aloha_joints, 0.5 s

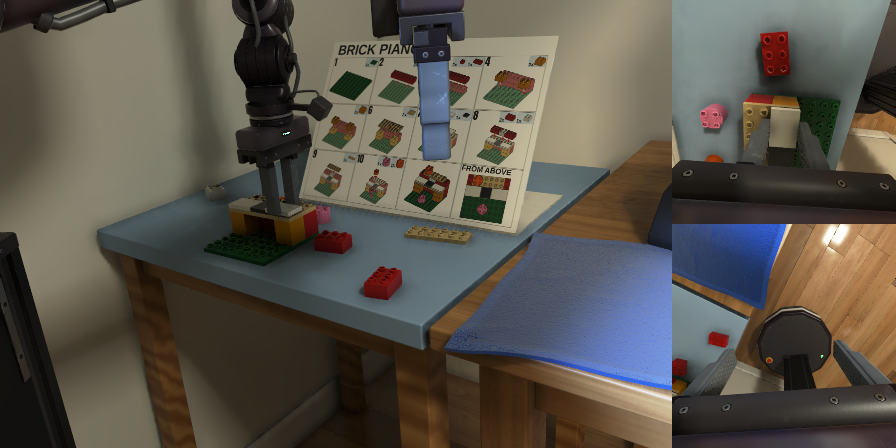R joints 4 -3 -42 99 2 -104 41, 373 44 1008, 0 0 -100, 0 -100 0, 110. L joints 17 79 -94 102 -14 -21 -115, 153 403 829, 0 0 -100, -52 -86 0, 31. Torso joints 944. Base. Camera 360 -494 1129, -13 93 -35, 99 11 -9
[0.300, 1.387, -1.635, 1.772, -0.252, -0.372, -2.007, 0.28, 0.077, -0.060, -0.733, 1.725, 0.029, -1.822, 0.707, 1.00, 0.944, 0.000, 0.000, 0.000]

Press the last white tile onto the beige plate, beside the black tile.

[0.297, 1.381, -1.635, 1.764, -0.250, -0.371, -2.008, 0.00, 0.079, -0.062, -0.734, 1.722, 0.029, -1.823, 0.708, 1.00, 0.943, 0.000, 0.000, 0.000]
